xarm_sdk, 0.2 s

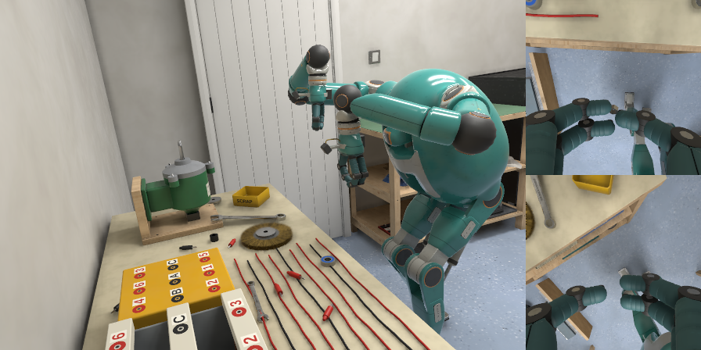R 462 10 1029, 9 0 -100, -47 -88 -4, 13, tips 0 -16 130, 12 15 131, -12 15 130. L 489 277 919, 1 1 -100, 0 -100 -1, 1, tips 0 11 130, 12 -10 131, -12 -5 129. Base. Camera 967 1173 1282, -24 -93 -29, -95 28 -12
right.set_servo_cartesian([462.3, 9.8, 1028.9, -177.7, -4.8, -28.1])
right.set_gripper_position(89)
right.move_thumb(0.0, -15.7, 129.6)
right.move_index(11.5, 14.7, 130.5)
right.move_middle(-11.5, 14.6, 130.2)
left.set_servo_cartesian([489.0, 277.4, 919.1, -179.6, -0.5, 0.1])
left.set_gripper_position(9)
left.move_thumb(0.0, 10.6, 129.6)
left.move_index(11.5, -10.3, 131.5)
left.move_middle(-11.5, -5.4, 129.2)
base.move(0.0, 0.0, 0.0)

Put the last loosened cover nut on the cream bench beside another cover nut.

right.set_servo_cartesian([461.9, 10.2, 1029.1, -177.7, -4.8, -28.1])
right.set_gripper_position(92)
right.move_thumb(0.0, -15.1, 129.5)
right.move_index(11.5, 15.1, 130.6)
right.move_middle(-11.5, 14.0, 130.2)
left.set_servo_cartesian([488.7, 277.7, 919.0, -179.6, -0.5, 0.0])
left.set_gripper_position(0)
left.move_thumb(0.0, 7.0, 127.2)
left.move_index(11.5, -6.0, 129.2)
left.move_middle(-11.5, -5.3, 129.2)
base.move(63.3, 1.2, -0.1)
